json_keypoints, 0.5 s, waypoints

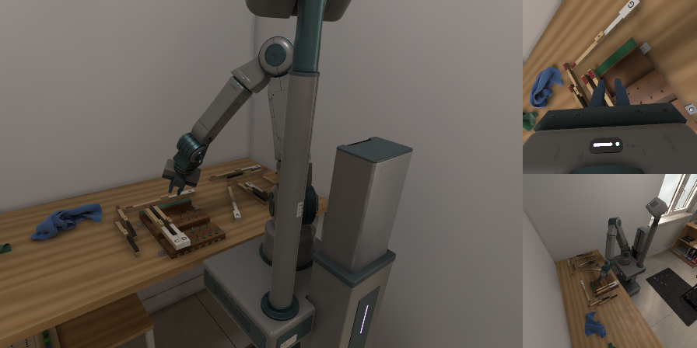R 470 153 124, 52 5 -85, -48 -81 -34, 18. Base. Camera -475 560 649, 70 -58 -41, -62 -78 5
{"arm": {"points": [407.2, 147.7, 226.5, 479.0, 168.5, 130.7, 460.7, 138.0, 117.9]}, "base": [0.0, 0.0, 0.000]}

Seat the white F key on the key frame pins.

{"arm": {"points": [450.9, 56.4, 222.5, 534.4, 67.7, 135.0, 504.8, 57.9, 113.6]}}
